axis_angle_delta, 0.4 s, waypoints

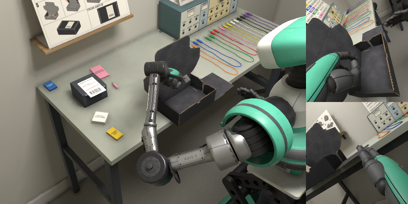R 287 -191 813, 43 90 -11, 88 -39 29, 30, tips 56 104 74, 27 143 97, 5 154 102, -17 145 98, -40 123 85. L 455 119 994, 2 -6 -100, -36 93 -6, 0, tips 33 -79 94, 29 -110 121, 5 -41 65, -10 -37 61, -22 -37 56. Base. Camera -211 848 1862, 53 -50 -68, -69 -73 0

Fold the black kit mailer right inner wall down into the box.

right gripper: 2.9; thumb: 0.0 0.0 0.0; index: 0.0 0.0 0.0; middle: 0.0 0.0 0.0; little: 0.0 0.0 0.0
left position: -0.7 -4.3 -7.4; rotation: 0.16 -0.02 0.99 13.3; thumb: 0.0 0.1 0.1; index: 0.0 0.0 0.0; middle: 0.0 0.1 0.0; ring: 0.0 0.0 -0.2; little: 0.0 0.0 0.0
